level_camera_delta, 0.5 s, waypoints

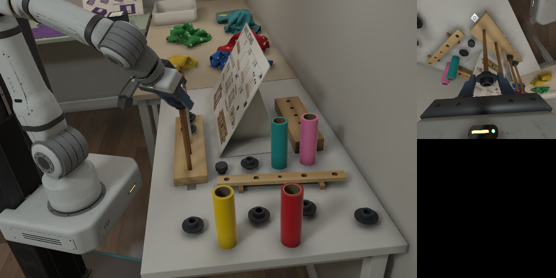R -108 394 815, 34 81 48, -82 0 58, 49. Camera 623, -5 53 85, 100 9 0

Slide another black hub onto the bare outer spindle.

R500616501500500500494
